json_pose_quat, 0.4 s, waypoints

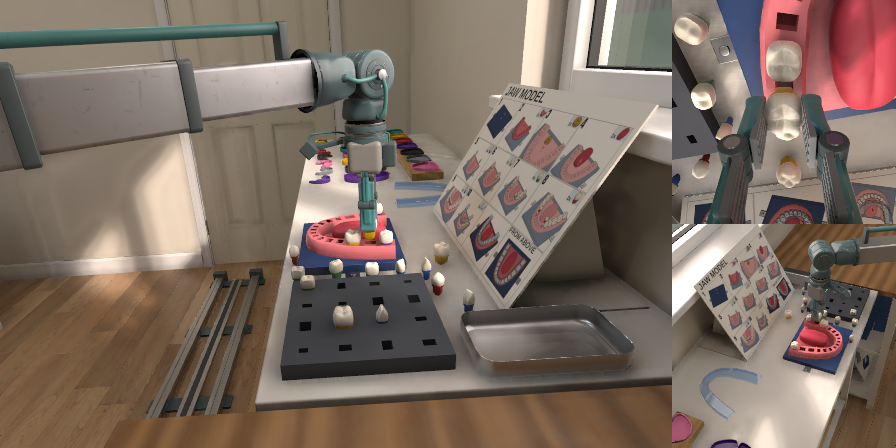R 455 -621 81, -1 0 -100, 98 -18 -1, 23. Base. Camera -227 -573 338, 93 1 -36, -1 -100 -6
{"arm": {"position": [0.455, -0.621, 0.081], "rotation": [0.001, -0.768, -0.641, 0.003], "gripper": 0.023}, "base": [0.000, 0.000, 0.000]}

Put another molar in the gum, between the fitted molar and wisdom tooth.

{"arm": {"position": [0.456, -0.621, 0.075], "rotation": [0.000, -0.766, -0.642, 0.003], "gripper": 0.000}}
